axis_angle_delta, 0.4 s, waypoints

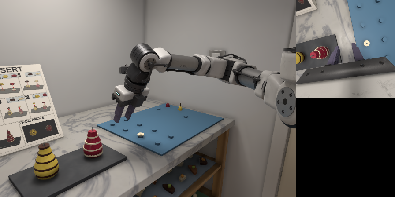R 714 125 111, 43 3 -90, 6 -100 -1, 38. Base. Camera 174 530 352, 70 -67 -25, -69 -72 2

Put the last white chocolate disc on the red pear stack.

position: 0.5 -8.1 -5.6; rotation: -0.40 -0.58 -0.70 0.7
